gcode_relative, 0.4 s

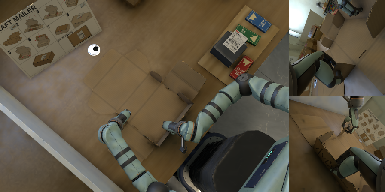R 416 69 44, -8 0 -100, 98 17 -8, 0, tips 13 29 103, 15 39 102, 6 40 104. L 613 160 54, 24 0 -97, -2 100 0, 1, tips 14 -28 91, 15 -46 92, 5 -36 62. Base. Camera 413 255 1422, 13 -17 -98, -77 -64 0

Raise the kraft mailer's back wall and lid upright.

T2 G91 G1 X-5.6 Y0.0 Z0.8 A-0.1 B-2.3 C0.0 S0.1
T2 M100 (thumb) 1.6 -12.4 -7.5
T2 M100 (index) 3.3 10.2 -8.5
T2 M100 (middle) 0.0 0.0 -2.7
